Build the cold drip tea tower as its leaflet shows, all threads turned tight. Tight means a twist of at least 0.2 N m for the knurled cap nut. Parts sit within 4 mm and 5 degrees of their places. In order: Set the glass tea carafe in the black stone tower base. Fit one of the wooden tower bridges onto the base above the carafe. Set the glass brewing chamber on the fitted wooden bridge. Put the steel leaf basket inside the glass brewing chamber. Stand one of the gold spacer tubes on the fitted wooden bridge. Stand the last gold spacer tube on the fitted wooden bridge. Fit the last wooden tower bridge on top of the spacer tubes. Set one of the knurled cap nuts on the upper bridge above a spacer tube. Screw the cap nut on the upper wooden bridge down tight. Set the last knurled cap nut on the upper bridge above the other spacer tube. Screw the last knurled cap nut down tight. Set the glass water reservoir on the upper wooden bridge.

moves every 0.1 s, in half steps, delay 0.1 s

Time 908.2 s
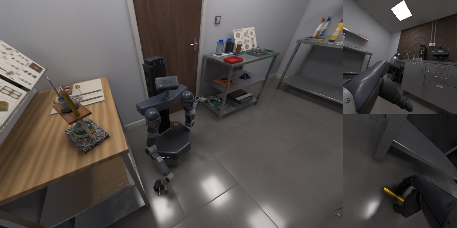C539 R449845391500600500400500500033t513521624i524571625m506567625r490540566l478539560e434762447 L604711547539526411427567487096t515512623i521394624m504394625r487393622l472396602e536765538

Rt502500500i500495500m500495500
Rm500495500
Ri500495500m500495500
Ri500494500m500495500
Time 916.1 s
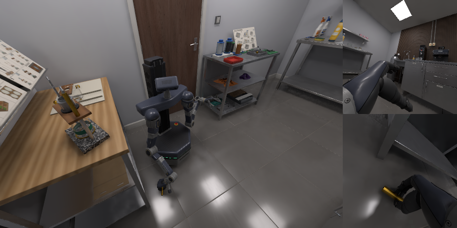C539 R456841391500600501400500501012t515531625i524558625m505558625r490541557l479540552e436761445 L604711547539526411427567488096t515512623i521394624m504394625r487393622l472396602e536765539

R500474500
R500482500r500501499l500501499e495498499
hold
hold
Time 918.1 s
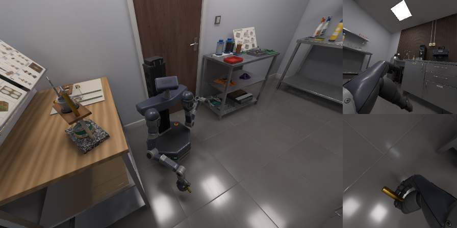C539 R519817385557579522440559445012t514531624i524558625m505558625r490543556l478542551e440757432 L604711547539526411427567488096t515512623i521394624m504394625r487393622l472396602e536765538

R581444515495474473500
R578440519495474473500e509490481
R578438522495474473500e509490481
R575436525494474471500e511492484
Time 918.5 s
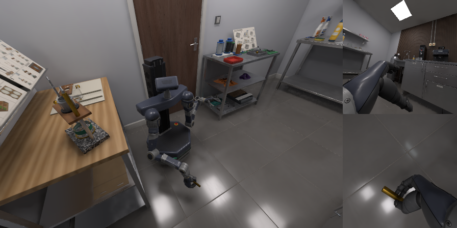C539 R537804389567567532465566433012t514531624i524558625m505558625r490543556l478542551e443755428 L604711547539526411427567488096t515512623i521394624m504394625r487393622l472396602e536765538

R573434529494474471500
R570430533494474471500
R567426535494474471500
R564424537493476472500
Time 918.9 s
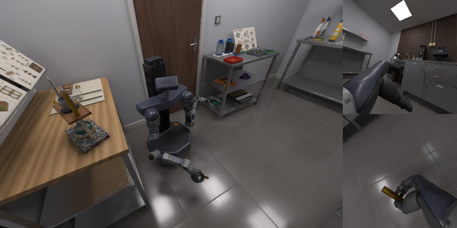C539 R553788396572554543494567426012t514531624i524558625m505558625r490543556l478542551e446754425 L604711547539526411427567488096t515512623i521394624m504394625r487393622l472396602e536765538

R561422541493476472500e514490485
R557422545494476471500e513488483
R552420546494476471500e515490486
R547418549493476472500e517492490
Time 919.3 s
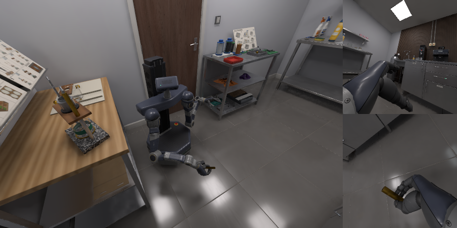C539 R567771406574541554522561424012t514531624i524558625m505558625r490543556l478542551e450751422 L604711547539526411427567488096t515512623i521394624m504394625r487393622l472396602e536765538

R544416551492478470500e517492490
R540416553493480469500e517492490
R536416553494480471500
R530414554494480471500
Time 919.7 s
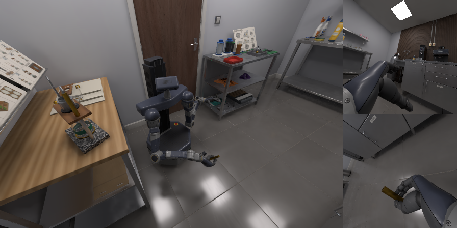C539 R576752418571529564547548426012t514531624i524558625m505558625r490543556l478542551e454749419 L604711547539526411427567488096t515512623i521394624m504394625r487393622l472396602e536765538

R527412558493478469500
R523412558493480469500
R517412560494482471500e520488491
R512412560496482470500e519488489
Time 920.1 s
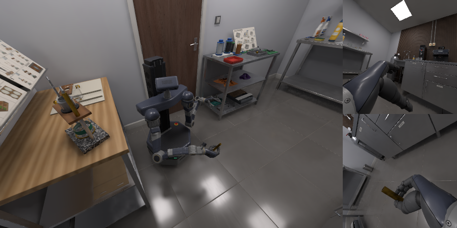C539 R582732431566517573567532433012t514531624i524558625m505558625r490543556l478542551e458747418 L604711547539526411427567488096t515512623i521394624m504394625r487393622l472396602e536765538

R508412560496482470500e521490492
R503412561496482470500e521492497
R499412561498484469500e522492498
R493414560498484469500
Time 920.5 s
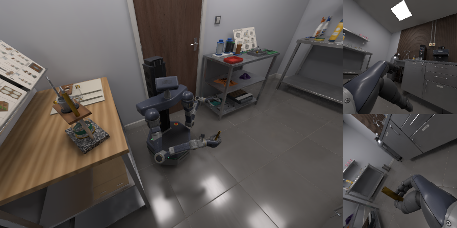C539 R583712445558505581581512442012t514531624i524558625m505558625r490543556l478542551e463745416 L604711547539526411427567488096t515512623i521394624m504394625r487393622l472396602e536765539

R490418557497486472500
R489430548499488475500
R489448537500490481500
R492470518501496490500t503523492i498489496m500488494
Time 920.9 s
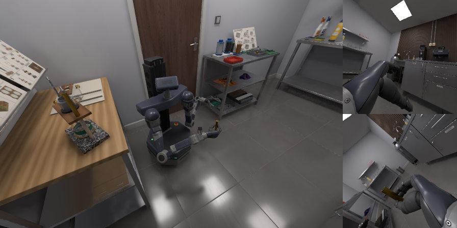C539 R581697456550497587586496450012t514531624i524558625m505558625r490543556l478542551e468744416 L604711547539526411427567488096t515512623i521394624m504394625r487393622l472396602e536765539

hold
hold
hold
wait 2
R496498500
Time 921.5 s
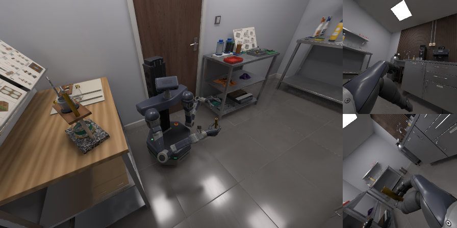C539 R581696457550496587587495450012t514531624i524557625m506558625r490543556l478542551e468744417 L604711547539526411427567488096t515512623i521394624m504394625r487393622l472396602e536765539

hold
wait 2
L498498501
R498492501e500490496 L498492501e500494500
R498486501e500482496 L498486501e499486498
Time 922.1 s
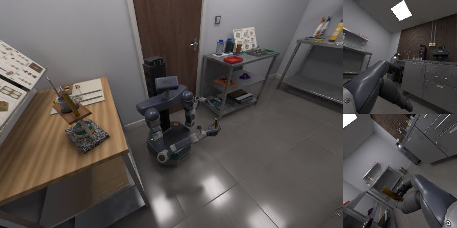C539 R580696457550496587587495450012t514531624i524557625m506558625r490543556l478542551e468743416 L604711547539526411427567488096t515512623i521394624m504394625r487393622l472396602e536764539

R497478499e499478498 L497480499e499480498
R499474498e500474500 L497474499e499474498
R500466500e501468502 L500468500e500468500
R498462501e501462502 L500462500e500462500
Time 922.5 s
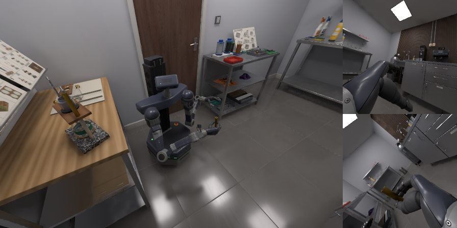C539 R580690457550496587587495450012t514531624i524557625m506558625r490543556l478542551e468737416 L604706547539526411427567488096t515512623i521394624m504394625r487393622l472396602e536759539

R498456501e500458500 L498456501e500460500
R498450501e503456498 L497450499e502458503
R498448501e505454497 L497448499e505458504
R497452499e502456496 L498452501e504458502
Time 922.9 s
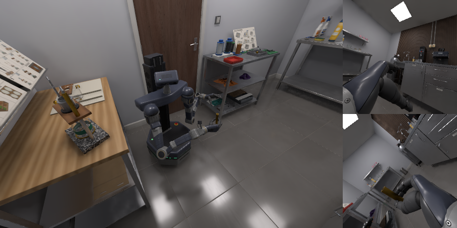C539 R580680457550496587587495450012t514531624i524557625m506558625r490543556l478542551e468728416 L604696547539526411427567488096t515512623i521394624m504394625r487393622l472396602e537749539

R497454499e502458499 L498456501e501460502
R498458501e500460500 L498458501e500460500
R498460501e500460500 L498458501e500460500
R498458501e500460500 L500458500e500460500
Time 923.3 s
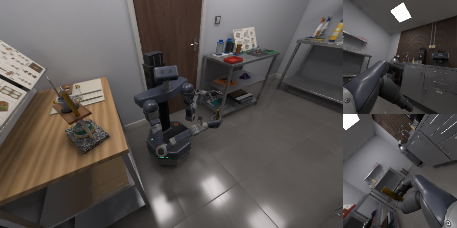C539 R580671457550496587587495450012t514531624i524557625m506558625r490543556l478542551e468718415 L604686547539526411427567488096t515512623i521394624m504394625r487393622l472396602e537740539

R498460501e500460500 L500460500e499460498
R498458501e500460500 L497460499e499460498
R497460499t504524492e500462500 L497460499e499460498
R497460499e498462501 L498462501e499460498
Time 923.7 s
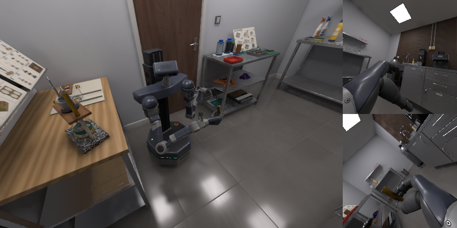C539 R580662457550496587587495450012t514531624i524557625m506558625r490543556l478542551e468710415 L604677547539526411427567488096t515512623i521394624m504394625r487393622l472396602e537731539

R498458501e500460500 L498458501e500460500
R498458501e500460500 L497458499e500460500
R498460501e500460500 L497460499e499460498
R497458499e500460500 L498458501e500460500
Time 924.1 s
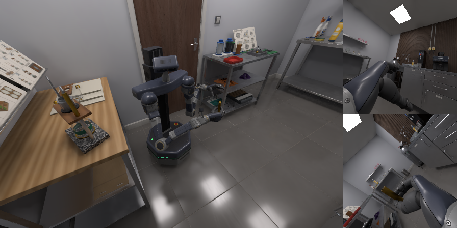C539 R580653457550496587587495450012t515531625i524557625m506558625r490543556l478542551e468701415 L604669547539526411427567488096t515512623i521394624m504394625r487393622l472396602e537722539

R497456499e500460500 L498456501e501460502
R498458501e500460500 L498458501e500460500
R498460501e500460500 L497460499e497460499
R498460501e500460500 L497460499e497460499
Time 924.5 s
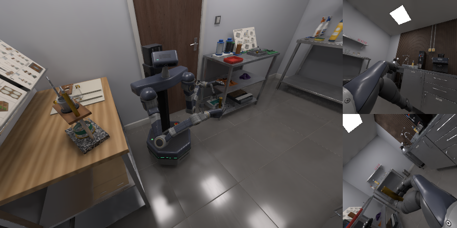C539 R580644457550496587587495450012t515531625i524557625m506558625r490543556l478542551e468692415 L604659547539526411427567488096t515512623i521394624m504394625r487393622l472396602e537713539

R497456499e502460499 L498458501e500460500
R497456499e502460499 L498458501e502460499
R497460502e500460500 L498460501e500460500
R497462502e498462501 L497460499e497460499
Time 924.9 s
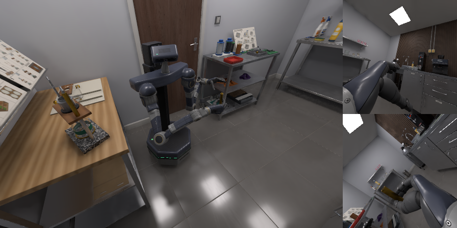C539 R580635457550496587587495450012t515531625i524557625m506558625r490543556l478542551e468683415 L604651547539526411427567488096t515512623i521394624m504394625r487393622l472396602e537705539

R498458501e500460500 L498458501e500460500
R497458499e500460500 L498458501e500460500
R497458499e500460500 L498458501e500460500
R498456501e502458499 L497458499e499460498
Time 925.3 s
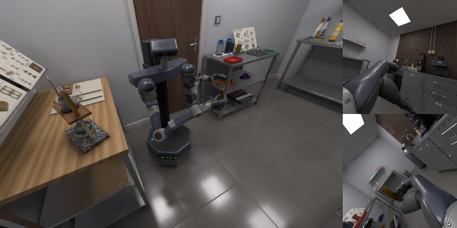C539 R580626457550496587587495450012t515531625i524557625m506558625r490543556l478542551e468674415 L605642547539526411427567488096t515512623i521394624m504394625r487393622l472396602e537696539

R498456501e502458499 L497458499e499460498
R498460501e500460500 L498460501e499460498
R497460499e498462501 L498460501e499460498
R497458499e500460500 L497458499e500460500
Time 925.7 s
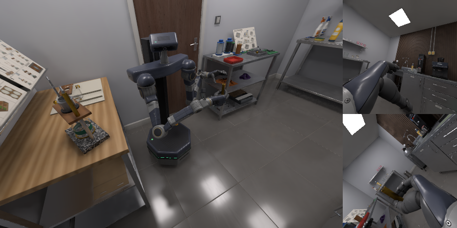C539 R580617457550496587587495450012t515531625i524557625m506558625r490543556l478542551e468665415 L605633547539526412427567488096t515512623i521394624m504394625r487393622l472396602e537687539

R497458499e502460499 L497458499e500460500
R498458501e500460500 L498458501e500460500
R497458502e500460500 L498458501e500460500
R497460502e500460500 L497460502e499460498
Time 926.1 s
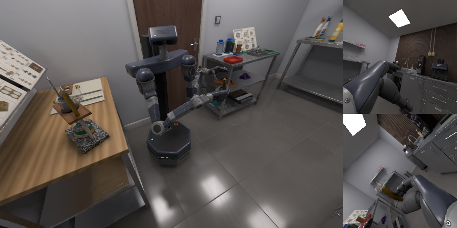C539 R580608457550496587587495450012t515531625i524557625m506558625r490543556l478542551e468656415 L605624547539526411427567488096t515512623i521394624m504394625r487393622l472396602e537678539

R497460499e500460500 L496460500e499460498
R497460499e501462502 L497462499e496460498
R498464501e499464503 L497466499e495460496
R497472502e496466505 L498472501e494462494
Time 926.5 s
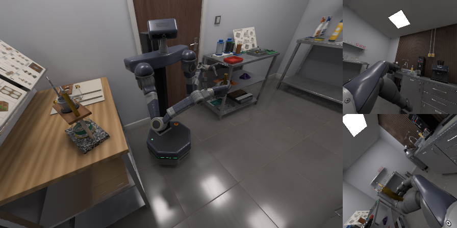C539 R580600457550496587587495450012t515531625i524557625m506558625r490543556l478542551e468647416 L604615547539526411427567488096t515512623i521394624m504394625r487393622l472396602e537669539

R496478500e497476502 L498478501e496472498
R497484499e500486500 L497484499e498486501
R498490501e502492499 Le500494500
L498494501
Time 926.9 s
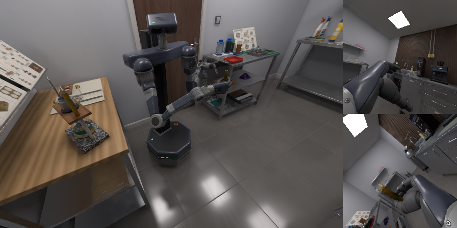C539 R580596457550496587587495450012t515531625i524557625m506558625r490543556l478542551e468644416 L604612547539526411427567488096t515512623i521394624m504394625r487393622l472396602e536665538

hold
hold
hold
R497496499
R497490499e502492499 L497490499e500492500
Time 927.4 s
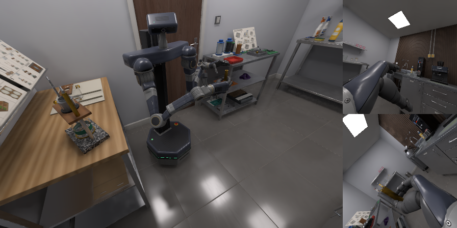C539 R580596457550496587587495450012t515531625i524557625m506558625r490543556l478542551e468644416 L605611547539526411427567488096t515512623i521394624m504394625r487393622l472396602e536665538

R497480499e500482500 L497480499e500482500
R498470501e500472500 L497472502e499472498
R497464502e500464500 L497466502e499464498
R497458502e500460500 L497458499e500460500
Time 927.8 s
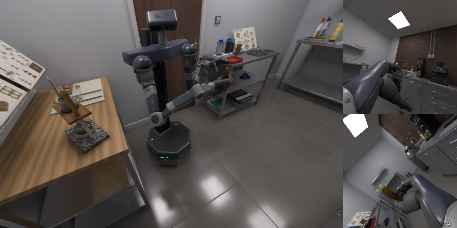C539 R580590457550496587587495450012t515531625i524557625m506558625r490543556l478542551e468638416 L604605547539526411427567488096t515512623i521394624m504394625r487393622l472396602e536659538

R497450499e503456498 L497450499e502458503
R497446499t502524491m500489494e505452497 L498446501e506458506
R498450501e502454496 L498450501e505458504
R497456502e502458499 L497456499e501460502
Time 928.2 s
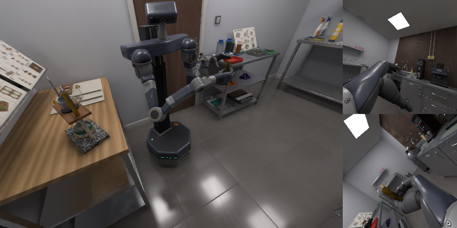C539 R580579457550496587587495450012t514531625i524557625m507558625r490543556l478542551e468628415 L605595547539526411427567488096t515512623i521394624m504394625r487393622l472396602e537650539

R497460502e500462500 L496460500e499462498
R496460500e500462500 L497460502e499462498
R497460499e500460500 L498460501e499460498
R497458499e500458500 L497458499e499460498
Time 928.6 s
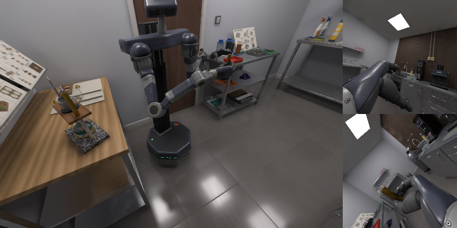C539 R580570457550496587587495450012t514531624i524557625m507558625r490543556l478542551e468619415 L605586547539526411427567488096t515512623i521394624m504394625r487393622l472396602e537641539

R498456501e502458499 L497456499e500460500
R497458502e502460499 L498458501e500460500
R496460500e500462500 L497460502e499460498
R496458500e500460500 L496458500e500460500
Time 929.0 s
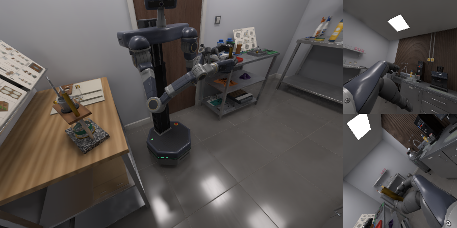C539 R580561457550496587587495450012t514531624i524557625m507558625r490543556l478542551e468610415 L605577547539526411427567488096t515512623i521394624m504394625r487393622l472396602e537632539

R497458499e502460499 L497458499e499460498
R498460501e501460502 L498462501e499460498
R497458502e500460500 L497460502e499460498
R496456500e502458499 L496456500e500460500
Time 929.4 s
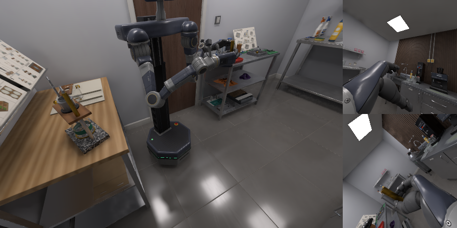C539 R580552457550496587587495450012t514531624i524557625m507558625r490543556l478542551e468601416 L605568547539526411427567488096t515512623i521394624m504394625r487393622l472396602e537623539

R497456499t504524492e502458499 L497456499e500460500
R497458499e500460500 L497458499e500460500
R497460502e500460500 L497460499e499460498
R497460502e500460500 L497460502e499460498
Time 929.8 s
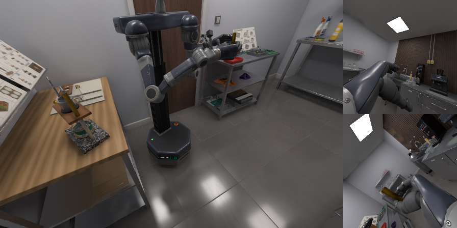C539 R580543457550496587587495450012t515531625i524557625m507558625r490543556l478542551e468592415 L605559547539526411427567488096t515512623i521394624m504394625r487393622l472396602e537614539

R496458500e500460500 L497460502e497460499
R496458500e500460500 L496458500e498460501
R496460500e500460500 L497460499e499460498
R498460501e500460500 L498460501e499460498
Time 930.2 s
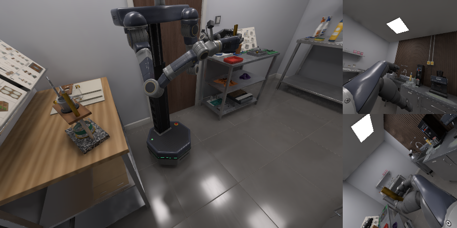C539 R580535457550496587587495450012t515531625i524557625m507558625r490543556l478542551e468583415 L605550547539526411427567488096t515512623i521394624m504394625r487393622l472396602e537605539

R498464501e499462503 L497464502e496460498
R496470500e496468505 L496472500e494462494
R496480500e498478504 L496480500e495476496
Re500490500 Le499490498
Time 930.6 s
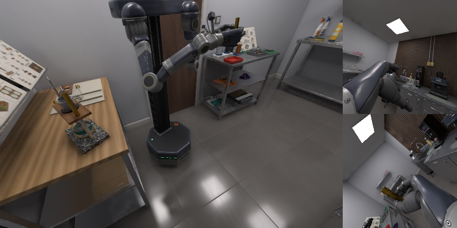C539 R580528457550496587587495450012t515531625i524557625m507558625r490543556l478542551e468576416 L604544547539526411427567488096t515512623i521394624m504394625r487393622l472396602e536597538

R498496501 L498496501
R497496499
hold
Rt503524491m499490496
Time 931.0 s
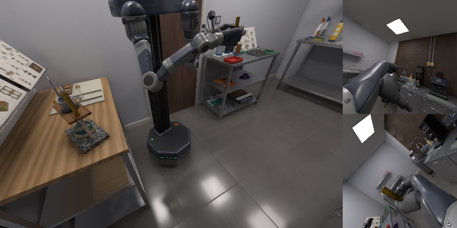C539 R581528457550496587587495450012t515531625i524557625m507558625r490543556l478542551e468576416 L605544547539526411427567488096t515512623i521394624m504394625r487393622l472396602e536597538

hold
B500500498
B501499494
B501499488
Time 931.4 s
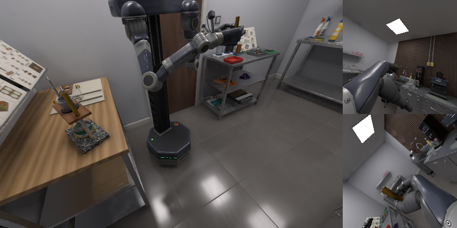C539 R580528455551496586586495449012t515531624i524558625m507558625r490543556l478542551e467576416 L605544545538526411427567488096t515512623i521394624m504394625r487393622l472396602e537597538

B501498483
B502498477
B503497471
Rm498489495 B503496465
